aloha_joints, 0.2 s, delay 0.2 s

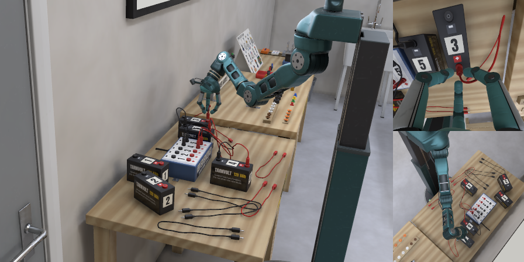R joints 42 45 72 44 -111 106, 508 -292 153, 0 0 -100, -64 -77 0, 23, tips 0 -19 153, 17 10 152, -17 10 153. Torso joints 680. Base. Camera 19 1632 888, 25 -89 -39, -95 -30 6
[0.738, 0.783, 1.254, 0.766, -1.945, 1.854, 0.15, 0.000, -0.019, 0.153, 0.017, 0.010, 0.152, -0.017, 0.010, 0.153, 0.680, 0.000, 0.000, 0.000]

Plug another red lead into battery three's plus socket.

[0.736, 0.784, 1.252, 0.763, -1.944, 1.855, 0.13, 0.000, -0.016, 0.153, 0.015, 0.009, 0.153, -0.015, 0.009, 0.153, 0.680, 0.000, 0.000, 0.000]
